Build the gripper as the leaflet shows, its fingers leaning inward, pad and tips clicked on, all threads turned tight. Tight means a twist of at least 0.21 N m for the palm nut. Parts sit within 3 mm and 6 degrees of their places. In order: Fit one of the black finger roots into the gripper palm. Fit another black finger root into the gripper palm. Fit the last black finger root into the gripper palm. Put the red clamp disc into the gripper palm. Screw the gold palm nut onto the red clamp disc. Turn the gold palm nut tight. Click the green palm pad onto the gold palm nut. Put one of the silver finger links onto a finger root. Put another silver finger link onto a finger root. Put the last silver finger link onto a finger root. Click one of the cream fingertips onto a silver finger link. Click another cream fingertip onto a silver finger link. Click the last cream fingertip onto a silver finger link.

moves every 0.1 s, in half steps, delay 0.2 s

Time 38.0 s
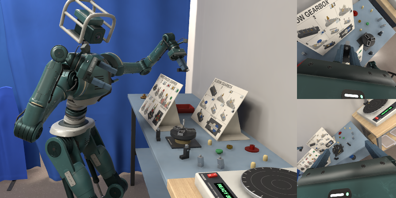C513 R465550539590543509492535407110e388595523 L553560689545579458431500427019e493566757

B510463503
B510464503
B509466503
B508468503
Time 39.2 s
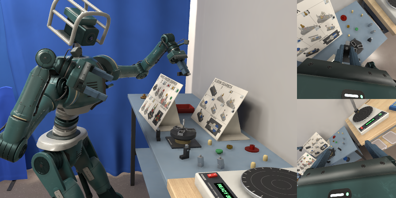C513 R466550501590543511495535407110e389595481 L550559653546579459433500426019e488566718

B503488501
B502491501
B502494500
B501496500
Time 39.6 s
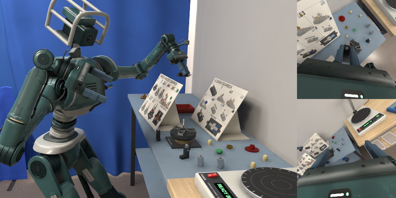C513 R466550495590543512495535407110e390595474 L550560647546579459433500425019e487566712

hold
hold
hold
hold
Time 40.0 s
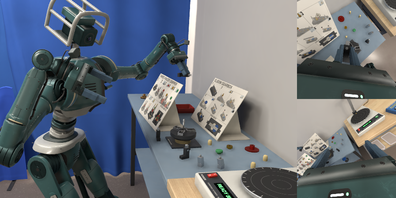C513 R466550493590543512495535407110e390595472 L550559646546579459433500425019e487566710

hold
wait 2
L491522479500502500500
L482546456
L474566437501504502500
